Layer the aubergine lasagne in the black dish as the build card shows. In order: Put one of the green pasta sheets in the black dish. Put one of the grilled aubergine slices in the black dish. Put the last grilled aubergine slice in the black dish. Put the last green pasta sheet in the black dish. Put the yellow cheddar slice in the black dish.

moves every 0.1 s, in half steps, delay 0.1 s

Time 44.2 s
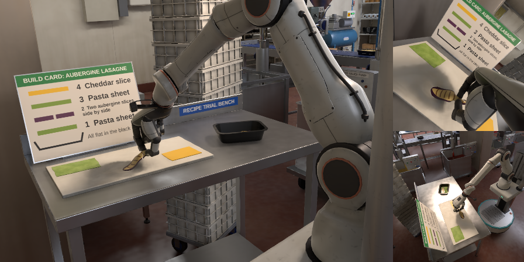C518 R455615545499600502442498582000t524555654i526577656m509564589r485561579l469559572e537502451

hold
hold
hold
hold
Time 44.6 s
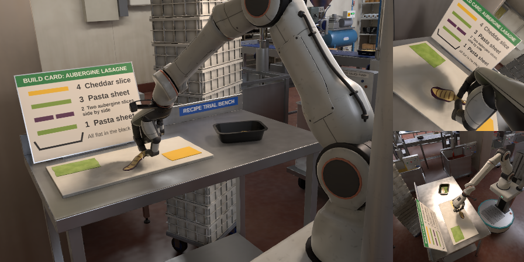C518 R455615545499600502442498582000t524555654i526577656m509564589r485561579l469559572e537502451

R504478502
R506456503
R509430505500502500500
R511418507500506500500
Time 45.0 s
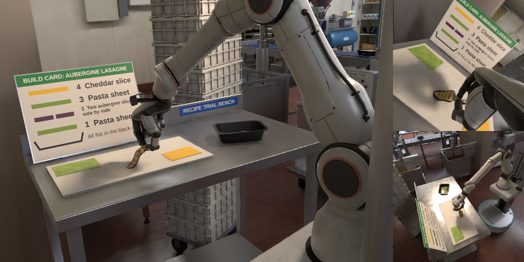C518 R456609545499600502443498582000t524555654i526577656m509564589r485561579l469559572e539501449

R520406514502510500500
R535414522502512500500
R552434539502512500500
R570462553500512500500
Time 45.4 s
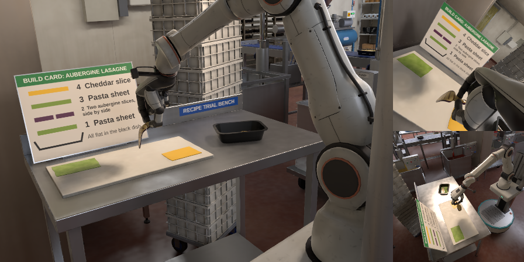C518 R461590550498600503449496586000t524555654i526577656m509564589r485561579l469559572e544497444

R579484558500512500500
R583496560502514500500
R583500560502514500500
R583500560502514500500
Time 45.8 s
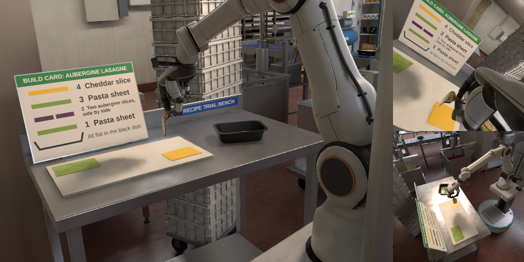C518 R480588564498600504459496591000t524555654i526577656m509564589r485561579l469559572e549497448

R583498560502514500500
R581500560504512500500
R581500560504512500500
R583500560502514500500
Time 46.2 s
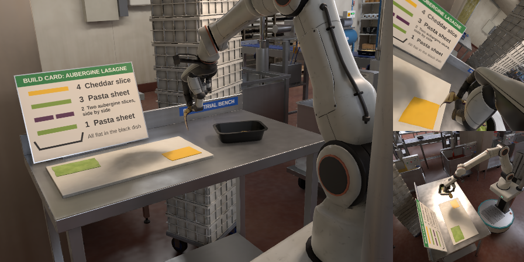C518 R496588576498600505467495594000t524555654i526577656m509564589r485561579l469559572e552498451

R583498558502514500500
R581500558504514500500
R579498558504514500500
R574500554504512500500
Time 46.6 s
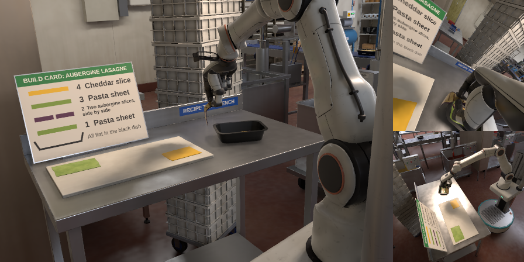C518 R514588589498600506477494597000t524555654i526577656m509564589r485561579l469559572e555500458

R563498546504510500500
R552498537504508498500
R539498526502508498500
R526498517
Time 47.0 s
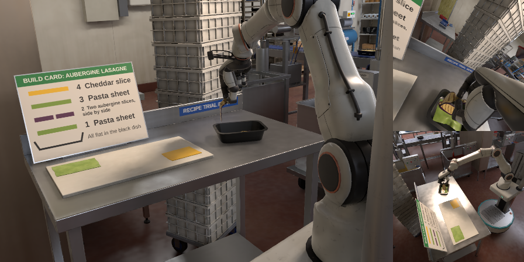C518 R528588600499600507484493599000t524555654i526577656m509564589r485561579l469559572e559504464

R515498508502502500500
hold
hold
hold
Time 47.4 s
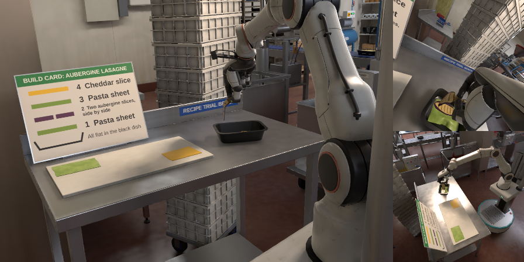C518 R530588601499600508485492599000t524555654i526577656m509564589r485561579l469559572e559505465

hold
hold
R498498496
hold
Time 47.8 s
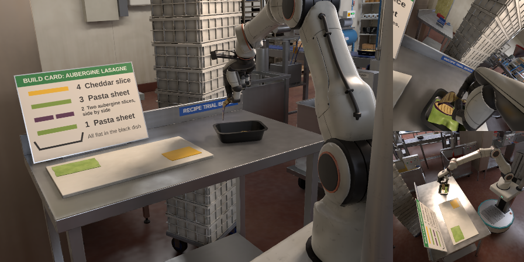C518 R529588601499600508485492599000t524555654i526577656m509564589r485561579l469559572e559505465

hold
hold
hold
hold
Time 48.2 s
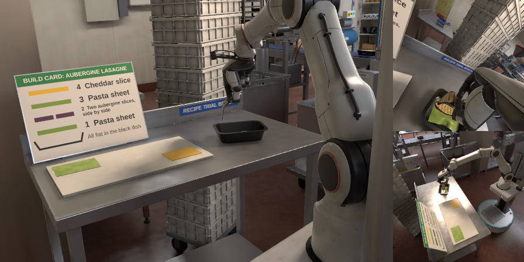C518 R529588601499600508485492599000t524555654i526577656m509564589r485561579l469559572e559505465

Ri501495498
hold
hold
Rt501506498
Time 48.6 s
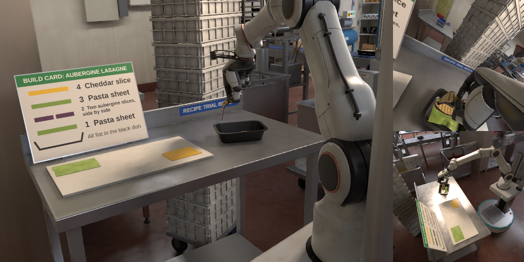C518 R529588601499600508485492599000t524555654i526577656m509564589r485561579l469559572e559505465

hold
hold
hold
hold
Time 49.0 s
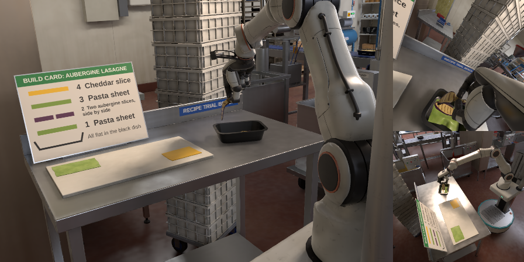C518 R529588601499600508485492599000t524556654i526577656m509564589r485561579l469559572e559505465

hold
hold
hold
hold
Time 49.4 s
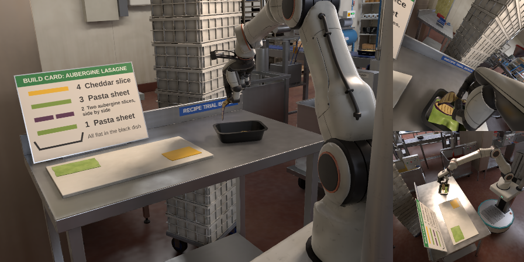C518 R529588601499600508485492599000t524556654i526577656m509564589r485561579l469559572e559505465

hold
hold
hold
hold
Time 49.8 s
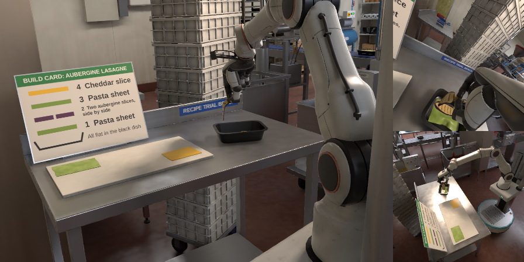C518 R529588601499600508485492599000t524556654i526577656m509564589r485561579l469559572e559505465

R500500496
R501516494
R501534494
R503550492
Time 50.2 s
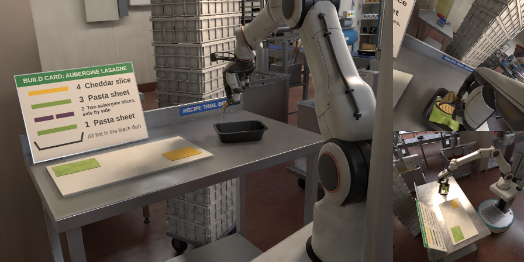C518 R529591601499600508485492599000t524556654i526577656m509564589r485561579l469559572e559505465

R505556491
R512556495492500499500
R518556498482500498500
R528552501479500496500
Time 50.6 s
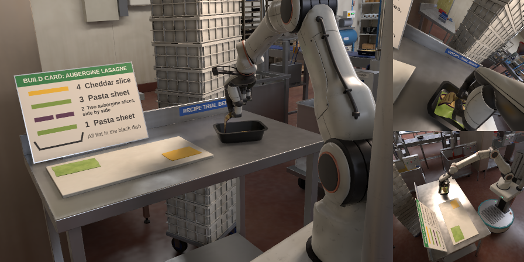C518 R531603599500600503485497599000t524556654i526577656m509564589r485561579l469559572e559507468

R538546500479500496500
R542534500480500498500
R538526500482500498500
R532516501488500497500
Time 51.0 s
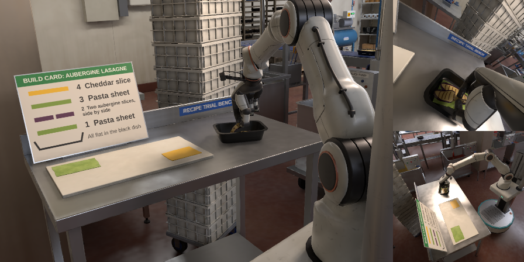C518 R540614599502599485485515598000t524556654i526577656m509564589r485561579l469559572e561516478

R522510500492500499500
R514504499
hold
hold
